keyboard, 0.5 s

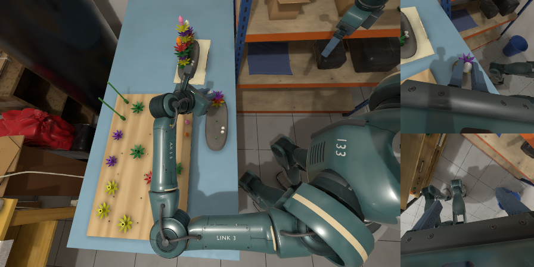R 404 481 472, 0 100 0, 74 0 68, 110. L -14 528 330, 52 64 56, 73 0 -68, 16. Base. Camera 681, -8 94 33, 100 9 0

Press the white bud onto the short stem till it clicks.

L> d2 r1 x16
